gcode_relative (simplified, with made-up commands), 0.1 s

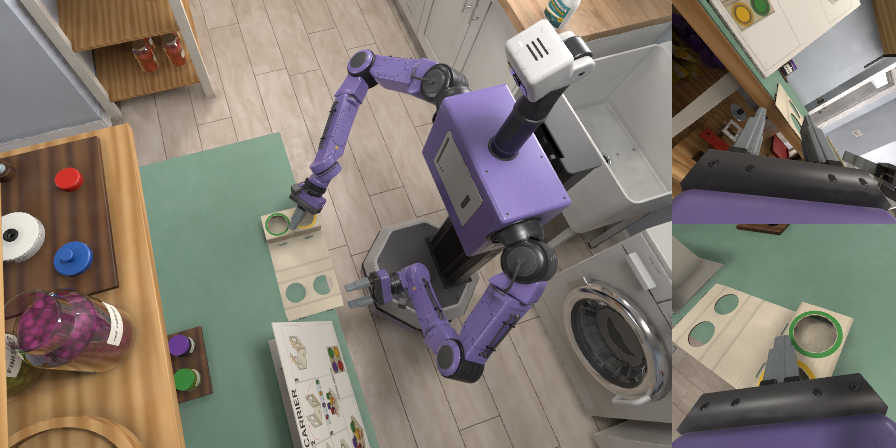R 530 -115 839, 62 45 -64, 59 -81 0, 0. L 419 136 784, 100 0 2, -1 -70 72, 50. Base. Camera 574 371 2039, -13 -35 -93, -96 29 3

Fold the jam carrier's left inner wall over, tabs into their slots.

T2 G91 G1 X7.8 Y-0.4 Z1.1 A0.0 B0.2 C0.0 S45.9
